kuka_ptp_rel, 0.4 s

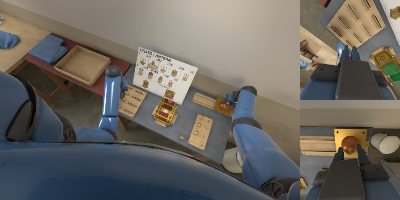R joints 21 37 36 5 -62 -22, 626 -407 72, 19 0 -98, 0 -100 0, 44. L joints 13 4 104 0 -108 12, 450 297 173, 0 0 -100, 42 -91 0, 13. Torso joints 807. Base. Camera 91 16 932, 43 12 -89, 26 -97 0

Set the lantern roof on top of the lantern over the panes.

R: PTP_REL {A1 0.01, A2 0.36, A3 -0.82, A4 0.04, A5 0.43, A6 -0.05}
R: GRIP(3.8)
L: PTP_REL {A1 -0.06, A2 0.05, A3 -0.08, A4 -0.02, A5 0.01, A6 0.05}
